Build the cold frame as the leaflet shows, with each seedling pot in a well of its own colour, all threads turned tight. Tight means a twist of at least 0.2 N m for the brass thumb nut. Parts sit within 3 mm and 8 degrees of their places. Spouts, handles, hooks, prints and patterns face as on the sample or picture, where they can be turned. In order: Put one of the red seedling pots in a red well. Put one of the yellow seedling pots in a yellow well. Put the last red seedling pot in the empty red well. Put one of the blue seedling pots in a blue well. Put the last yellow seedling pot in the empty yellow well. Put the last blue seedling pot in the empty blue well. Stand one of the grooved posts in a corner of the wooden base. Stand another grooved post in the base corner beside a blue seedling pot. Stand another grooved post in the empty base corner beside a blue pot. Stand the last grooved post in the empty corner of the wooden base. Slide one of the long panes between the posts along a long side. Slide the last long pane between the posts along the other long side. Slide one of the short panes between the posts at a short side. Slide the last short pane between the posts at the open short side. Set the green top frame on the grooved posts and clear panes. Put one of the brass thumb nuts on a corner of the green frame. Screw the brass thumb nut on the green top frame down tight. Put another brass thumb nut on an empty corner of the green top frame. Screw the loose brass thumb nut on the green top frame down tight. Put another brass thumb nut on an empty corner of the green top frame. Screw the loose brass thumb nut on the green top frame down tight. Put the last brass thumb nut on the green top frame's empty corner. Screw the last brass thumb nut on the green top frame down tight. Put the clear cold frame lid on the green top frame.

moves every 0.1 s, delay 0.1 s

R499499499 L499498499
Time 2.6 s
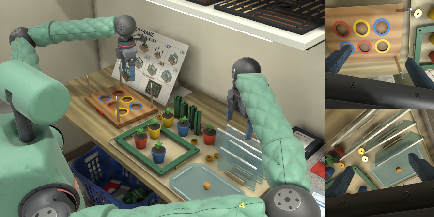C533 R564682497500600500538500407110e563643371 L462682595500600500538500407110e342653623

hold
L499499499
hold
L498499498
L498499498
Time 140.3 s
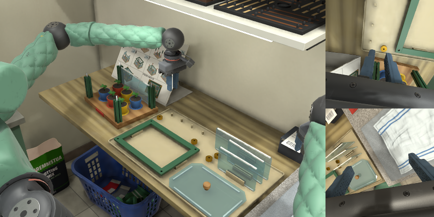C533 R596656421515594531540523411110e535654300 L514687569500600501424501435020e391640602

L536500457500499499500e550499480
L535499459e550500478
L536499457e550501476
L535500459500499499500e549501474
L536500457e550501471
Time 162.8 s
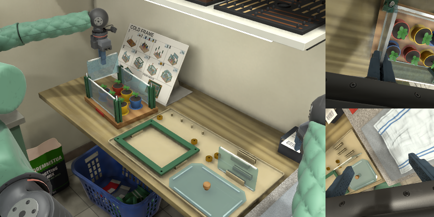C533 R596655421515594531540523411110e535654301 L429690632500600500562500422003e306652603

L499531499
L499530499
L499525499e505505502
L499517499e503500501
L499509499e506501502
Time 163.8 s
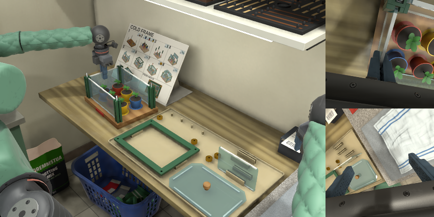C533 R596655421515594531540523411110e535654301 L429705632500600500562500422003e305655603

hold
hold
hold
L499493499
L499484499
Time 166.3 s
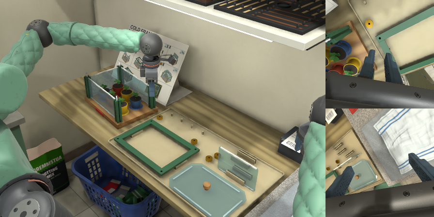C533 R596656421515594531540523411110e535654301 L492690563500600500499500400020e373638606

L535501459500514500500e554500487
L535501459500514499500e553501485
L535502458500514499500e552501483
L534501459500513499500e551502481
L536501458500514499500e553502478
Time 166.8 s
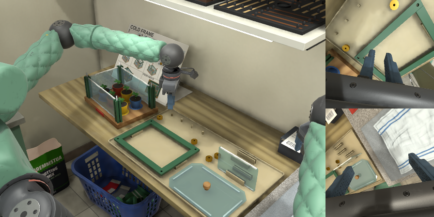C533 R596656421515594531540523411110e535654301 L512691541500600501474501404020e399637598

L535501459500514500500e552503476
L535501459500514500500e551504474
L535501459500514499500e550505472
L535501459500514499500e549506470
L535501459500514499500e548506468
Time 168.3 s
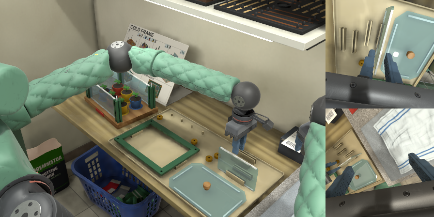C533 R596656421515594531540523411110e536654301 L565696484501600501427501432020e458641554

hold
hold
hold
L499506500500500499500
L498515500
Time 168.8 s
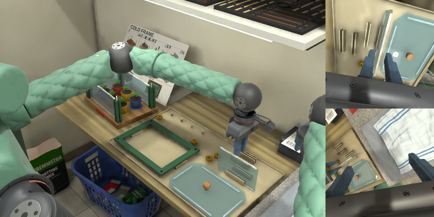C533 R596656421515594531540523411110e536654301 L565697483501600501427502432020e458642554

L498524500e506516496
L498527500e507517495
L499523500
L498516500
L498507500
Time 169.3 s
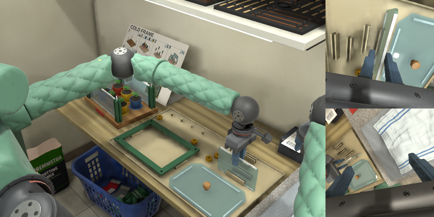C533 R596656421515594531540523411110e536654301 L565710483501600501427502432020e459648555

hold
L499498500
hold
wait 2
L498498500500500500480
hold
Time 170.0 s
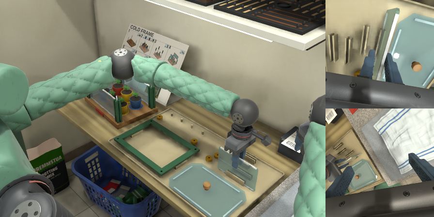C533 R596656421515594531540523411110e536654301 L565710483501600501427502432019e459648555

hold
hold
L499494500
L499487500
L499481500
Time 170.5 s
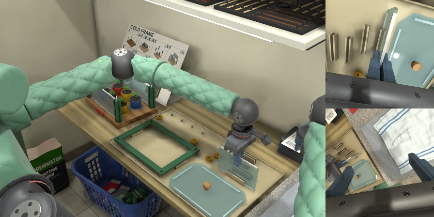C533 R596656421515594531540523411110e536654301 L565708483501600501427502432003e459647554

L498480500
L498485501
hold
L499497500
hold
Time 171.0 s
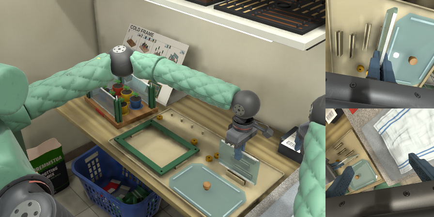C533 R596656421515594531540523411110e536654301 L565703483501600501427502432003e458645554

hold
hold
L496497503e502500497
L492496507
L483491516500498499500
L474486526500495500500
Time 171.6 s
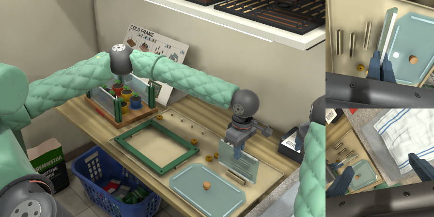C533 R596656421515594531540523411110e536654301 L563702485502600501427502432003e455643558

L467482534500491500500e475492528
L462483538500486501500e470491531
L461484539500483501500e467493532
L461485539499481501500e468497530
L463485538500480501500e466494528
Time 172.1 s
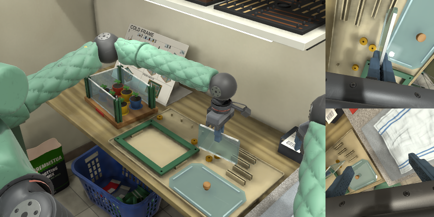C533 R596655421515594531540523411110e535654301 L545694503502600501444502417003e437638576

L463486538500480501500e466494526
L462486539500480500500e464495526
L462486539500481500500e463498525
L462486538500481501500e463496522
L462487539499480501500e463496520
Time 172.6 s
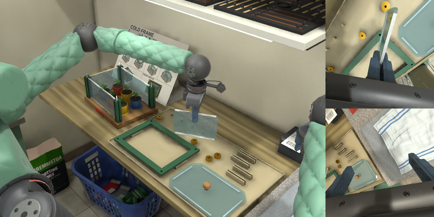C533 R596656421515594531540523411110e535654301 L525688523501600502477502403003e414633590

L463487537499481500500e462497519
L462486538500481500500e460497518
L462486538500481500500e460498516
L462486539500480501500e459499515
L463486537500481501500e461499513
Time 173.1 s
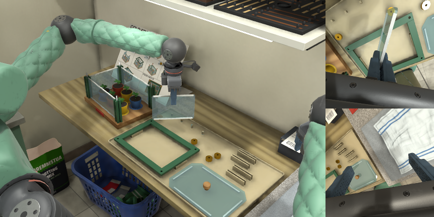C533 R596656421515594531540523411110e535654301 L506681543501600501513501401003e389631600

L463486537500481500500e460501512
L463487538500481500500e459500510
L462488539499481500500e458502509
L461489539499481500500e458504508
L461490539500482500500e460504506
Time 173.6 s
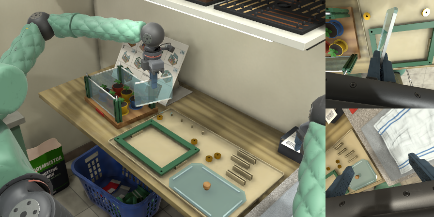C533 R596655421515594531540523411110e535654301 L485675565501600500549499413003e364631605

L462494539500485500500e461506505
L465498536500490500500e465509504
L474505527500495501500
L484509515
L493507506
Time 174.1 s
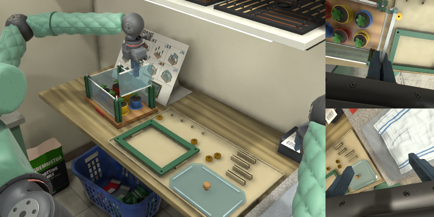C533 R596655421515594531540523411110e535654300 L470675580500600499562500422003e347634607

hold
hold
hold
L499503500
L500507501
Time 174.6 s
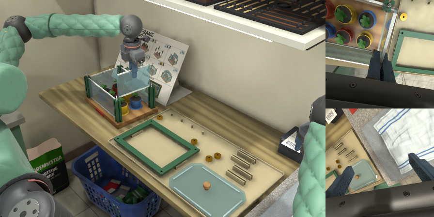C533 R596656421515594531540523411110e535654301 L469676581500600500562500422003e346635607

L500512501
L499515500
L498522500
L498529500e504509502
L499532500500500499500
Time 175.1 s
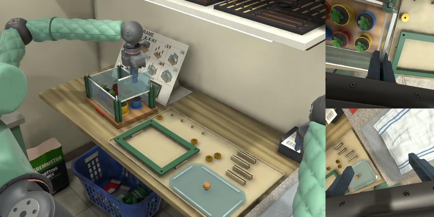C533 R596656421515594531540523411110e535654301 L469686581500600500562500422003e346639608

L499532500
L499532500
L499530500
L499522500
L498514500
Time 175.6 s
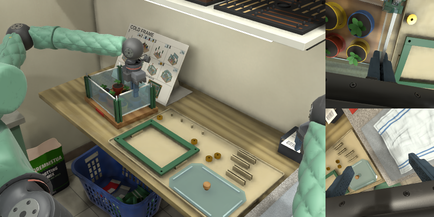C533 R596656421515594531540523411110e535654301 L470703581500600500562500422003e346646609

L498506500
hold
hold
L499500500500500500539
hold
hold
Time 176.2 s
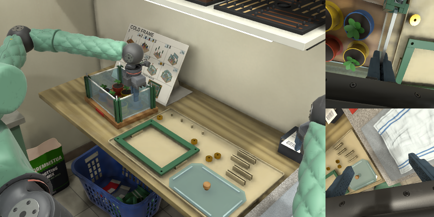C533 R596656421515594531540523411110e535654301 L470705581500600500562500422003e346647609

hold
hold
hold
L498493500
L498484500e504492499
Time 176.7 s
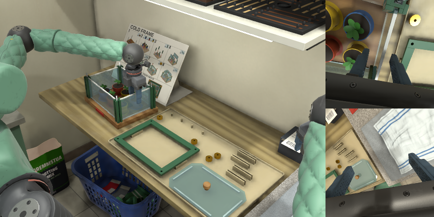C533 R596656421515594531540523411110e535654301 L470706581500600500562500422042e346646609

L500474499
L503467496
L509471490500505500500
L515479484500512500500
L518490482500516500500
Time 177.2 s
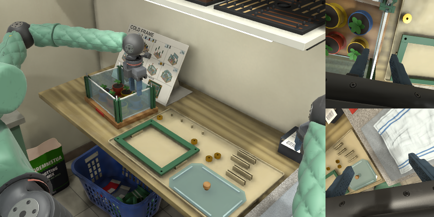C533 R596656421515594531540523411110e535654300 L473692577500600500556500417042e351641608

L516495483500518500500e527496498
L514498485500519500500e525497498
L513499485500520500500e524499498
L513500485500520500500
L513500485500519499500
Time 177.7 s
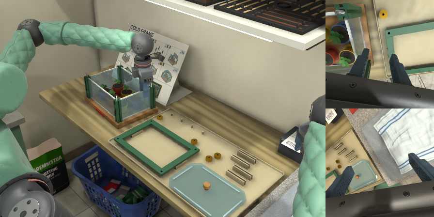C533 R596656421515594531540523411110e535654301 L481691569500600500527500404042e362639608

L514501486500519499500
L514502485500519500500
L514502485500519500500
L513502485500519500500e525501496
L513503485500520500500e524501496
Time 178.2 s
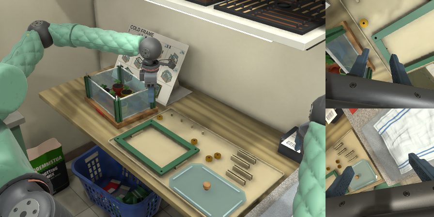C533 R596656421515594531540523411110e535654301 L490693562500600500493500400042e372640606

L514503485500520499500
L514504485500519499500
L514505485500520500500
L513506485500520500500
L513507486500519500500
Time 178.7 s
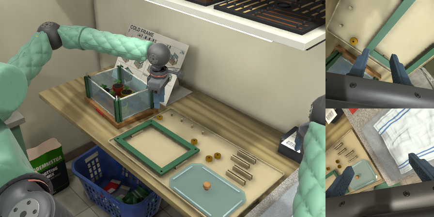C533 R596656421515594531540523411110e535654301 L498695554500600500457500410042e383642605

L513509485500519499500e524506494
L515512484500519499500e526507493
L515518484500517500500e527511493
L516528483500513500500e529517493
L512531486500507500500e525519494
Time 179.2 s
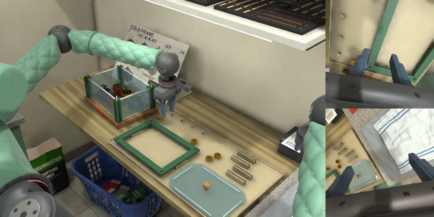C533 R596656421515594531540523411110e535654301 L507705545500600500429500430042e394646602

L506527492500503500500e515516497
L501516498
L499506500
hold
hold
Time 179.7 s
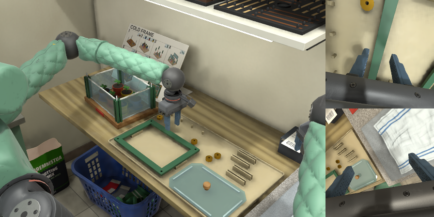C533 R596655421515594531540523411110e535654301 L509714543500600500427500431042e397650601

hold
hold
L499505500499500499503
L499513501
L498521501
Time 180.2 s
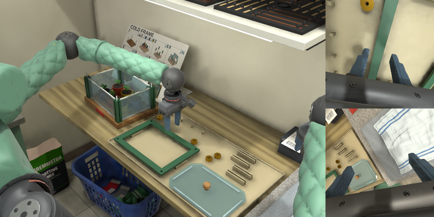C533 R596656421515594531540523411110e535654301 L509716543501600499427500431043e397652602

L498525500
L498523500
L499515500e507508498
L499506500
hold
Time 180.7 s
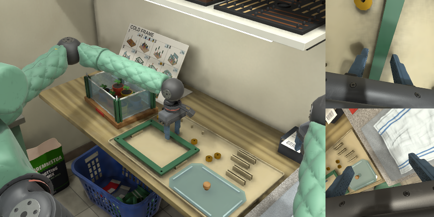C533 R596656421515594531540523411110e535654300 L509726543500600499427500431045e397656602

hold
hold
L499499500
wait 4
L499499500500500500460
L499499500500500500460
L499499500500500500460
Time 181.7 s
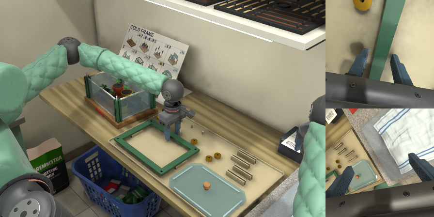C533 R596656421515594531540523411110e535654301 L509726543500600499427500431042e398656602

L499498500500500500469
hold
hold
L498494500
L498485500
L499472500
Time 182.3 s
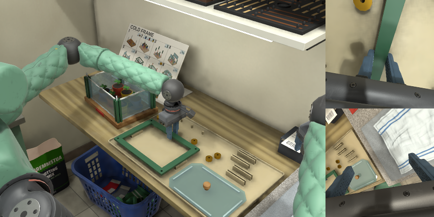C533 R596656421515594531540523411110e535654301 L509724543501600500427500431023e397655602

L499459500
L497451502e501479497
L496446505e498474497
L493447511
L488451519
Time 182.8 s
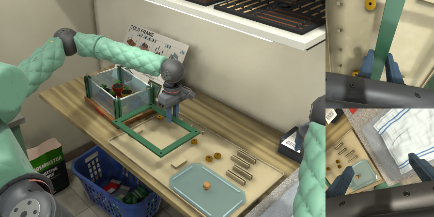C533 R596656421515594531540523411110e535654301 L508700545501600500427500432023e394644602

L483457529
L479467537500501500500e475491506
L476476542500502500500e472495507
L475482545e470501508
L474489547500501501500e470505508
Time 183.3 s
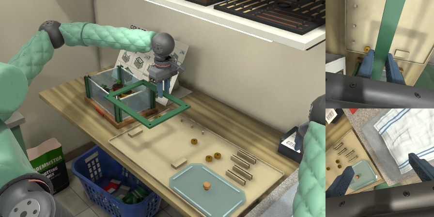C533 R596655421515594531540523411110e535654301 L498684564501600500426501433023e377639605

L474496546500502501500e471507507
L474499547e472508506
L473500548500501501500e471510506
L473500547500501501500e473509505
L473502547500502500500e473509504
